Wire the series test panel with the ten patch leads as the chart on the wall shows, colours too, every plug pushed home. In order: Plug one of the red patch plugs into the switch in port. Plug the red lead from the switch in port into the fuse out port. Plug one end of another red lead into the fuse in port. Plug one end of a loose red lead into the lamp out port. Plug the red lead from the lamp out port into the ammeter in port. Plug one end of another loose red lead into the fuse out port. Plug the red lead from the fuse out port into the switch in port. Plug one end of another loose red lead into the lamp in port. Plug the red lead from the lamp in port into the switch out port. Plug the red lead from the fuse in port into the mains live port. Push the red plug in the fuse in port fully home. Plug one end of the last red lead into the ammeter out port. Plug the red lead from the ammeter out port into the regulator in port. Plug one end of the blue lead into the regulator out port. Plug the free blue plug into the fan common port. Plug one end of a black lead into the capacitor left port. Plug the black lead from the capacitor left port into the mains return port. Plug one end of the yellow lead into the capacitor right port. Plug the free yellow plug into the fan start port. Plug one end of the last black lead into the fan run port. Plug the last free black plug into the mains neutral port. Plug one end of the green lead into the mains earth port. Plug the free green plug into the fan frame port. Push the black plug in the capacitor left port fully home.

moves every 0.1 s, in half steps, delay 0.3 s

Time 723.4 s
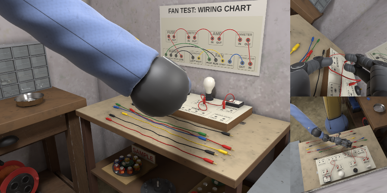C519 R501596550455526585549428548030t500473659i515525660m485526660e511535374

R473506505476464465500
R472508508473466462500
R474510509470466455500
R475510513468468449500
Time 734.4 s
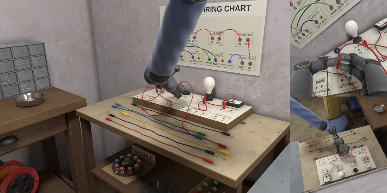C519 R540593551549540577553557437002t500486658i515509659m485512659e531484402

R561520517478530446500
R547524515481526456500e449540616
R532526513485522466500
R518524509491516476500
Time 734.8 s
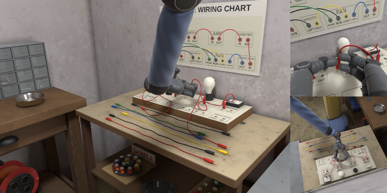C519 R559597554578521559557518420002t500486658i515509659m485512659e523491429

R508524504494510487500
R501514502
R496506501499502498500
R497502500
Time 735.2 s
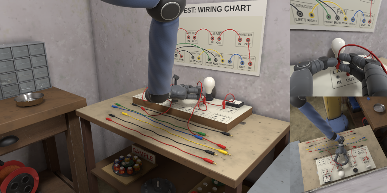C519 R565603556587509549549501413002t500486658i515509659m485512659e515497443

R497500500
hold
hold
hold
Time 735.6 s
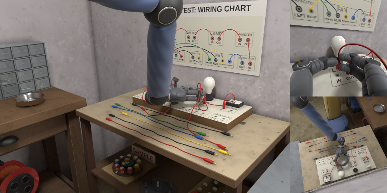C519 R565604556587509548549500413002t500486658i515509659m485512659e514498443

hold
hold
hold
hold
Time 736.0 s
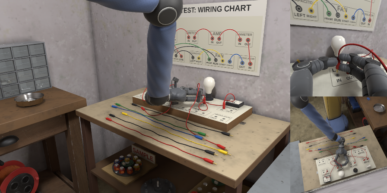C519 R565604556587509548549500413002t500486658i515509659m485512659e514499443

hold
hold
hold
hold
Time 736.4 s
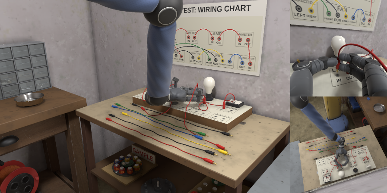C519 R565604556587509548549500413002t500486658i515509659m485512659e514499443

hold
hold
R497502500496500495500
R497508500493500495500
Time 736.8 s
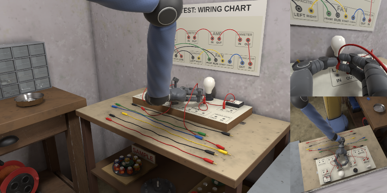C519 R565604556587509548549500413002t500486658i515509659m485512659e514499443

R496510501495500497500
R498508501
R500504503
R501502502
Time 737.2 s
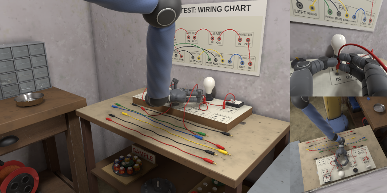C519 R565606556587509548548496413002t500486658i515509659m485512659e513500445

R501502502
R500502500
R497500500
R497500500
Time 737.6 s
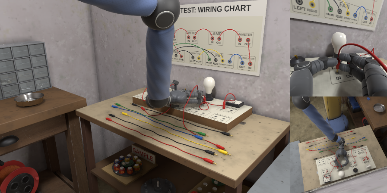C519 R566608556587509548548496413002t500486658i515509659m485512659e513501445

R497500500
R497502500
hold
hold
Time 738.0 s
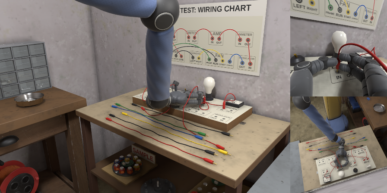C519 R566609557587509548548496413002t500486658i515509659m485512659e512503445

hold
R496498498
hold
R494498500
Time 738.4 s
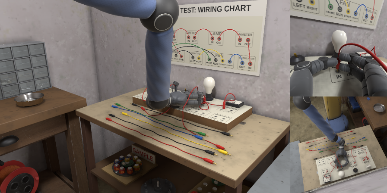C519 R566609557587509548548496413002t500486658i515509659m485512659e512503445

R493500498t500516490i500488493m500485493
hold
R496502498
R496504498
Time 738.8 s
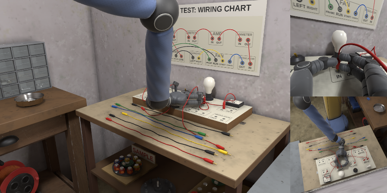C519 R566609557587509548548496413002t500486658i515509659m485512660e512503445

R496504498
R497502500
hold
hold
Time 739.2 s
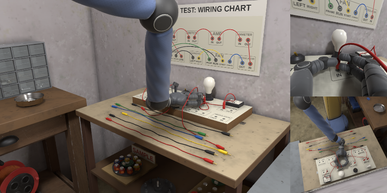C519 R566610556587509548548496413002t500486658i515509659m485511660e511504445

hold
R497496500t500517490i500487493m500485492
Rt500512492i500492495m500490494
Rt500502498i500502499m500499498
Rt500495500i500508500m500506499
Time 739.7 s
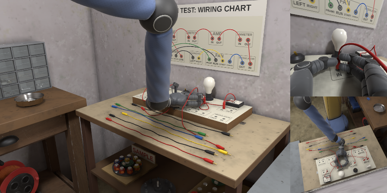C519 R566611556587509548548496413002t500486658i515509659m485511660e511504445

Rt500494501i500509501m500507500
Rt500493500i500509501m500507500
Rt500497500i500507501m500503501
Ri500506501
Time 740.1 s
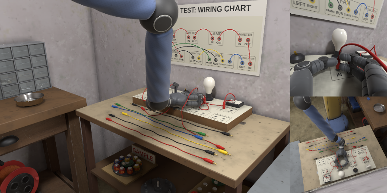C519 R565611557587509548548496413004t500485658i515511659m485513660e511504445

R499496498501502502500t500501500
R500496500501508504500
R500496500502516506500i500502501
R498494501502520506500i500501501
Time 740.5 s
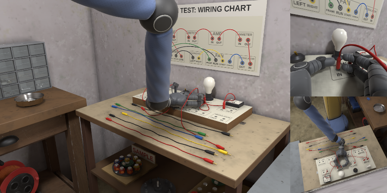C519 R565611557587509548548496413017t500480658i515520660m485519660e511504445

R498496501501518507500i500500501e492526494
R500494500501510504500
Ri500499501
hold
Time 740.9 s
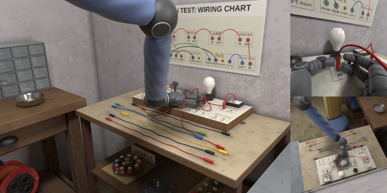C519 R566610557592512537537499407016t500481658i515521660m485518660e511508443

Rt500504500i500497500m500496500
Ri500495500m500495500
Rt500504500i500495500m500495500
Rt500499500i500495500m500495500
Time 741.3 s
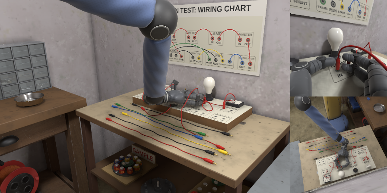C519 R566610556593514534535500406014t500481658i515518660m485518660e511508443

Ri500495500m500499500
Ri500495500
Ri500495500
Ri500495500
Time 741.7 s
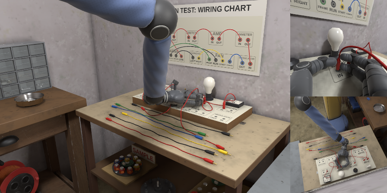C519 R566610556593514534535500406007t500483659i515512660m485514661e511508443

Ri500495500
Rt500505498i500498498m500497498
Rt500512494i500493495m500491495
Rt500518490i500488492m500487493
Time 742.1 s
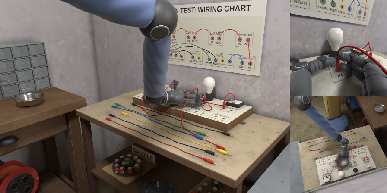C519 R566610556593514534535500406007t500481659i515508661m485513661e511508443

Rt500518490i500486492m500487493
Ri500486492m500487493
hold
Rt500516490m500486493
